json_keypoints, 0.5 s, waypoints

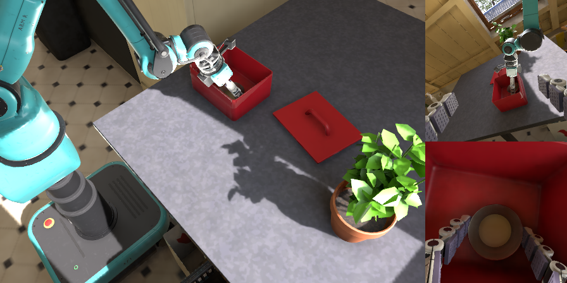R 555 -324 36, 40 -2 -92, -5 -100 0, 78. L 456 46 354, 19 -96 -21, -94 -11 -33, 116. Camera 85 -846 783, 34 46 -82, 75 -66 -6
{"right": {"points": [506.7, -321.2, 146.3, 557.6, -274.7, 36.6, 552.3, -372.4, 36.4]}, "left": {"points": [433.6, 161.3, 378.5, 392.1, 38.6, 331.2, 519.7, 53.6, 375.9]}}

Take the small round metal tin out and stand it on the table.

{"right": {"points": [513.4, -311.7, 244.6, 564.2, -270.2, 134.9, 559.4, -358.1, 134.7]}, "left": {"points": [433.0, 161.6, 378.7, 391.6, 38.9, 331.4, 519.1, 53.9, 376.3]}}
